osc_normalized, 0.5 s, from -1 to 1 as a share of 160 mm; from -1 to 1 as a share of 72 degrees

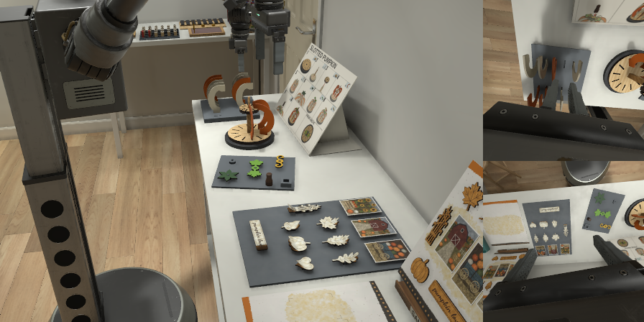R 453 -357 443, 0 0 -100, 0 100 0, 110. L 608 385 185, 0 -1 -100, -27 -96 1, 20. Base. Camera 81 -1386 783, 25 84 -48, 96 -29 -2

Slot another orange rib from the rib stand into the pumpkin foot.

[0.000, 0.000, 0.000, 0.000, 0.000, 0.000, -1.00, 0.018, 0.112, -0.148, 0.001, -0.002, 0.062, 0.63, 0.000, 0.000, 0.000]
